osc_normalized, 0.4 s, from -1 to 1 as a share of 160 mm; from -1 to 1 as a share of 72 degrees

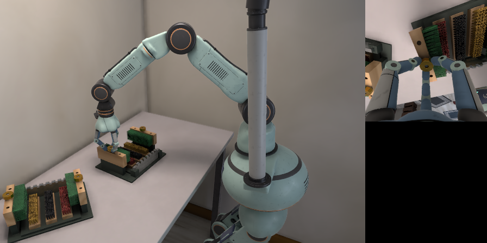R 498 230 124, 0 -1 -100, -78 -63 1, 24, tips 0 -19 146, 17 10 146, -18 10 146. Base. Camera -184 966 714, 39 -81 -44, -90 -44 2

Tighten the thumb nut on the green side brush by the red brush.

[-0.001, 0.000, -0.001, 0.000, 0.000, 0.232, 0.52, 0.000, -0.102, 0.022, 0.106, 0.055, 0.030, -0.100, 0.064, 0.030, 0.000, 0.000, 0.000]
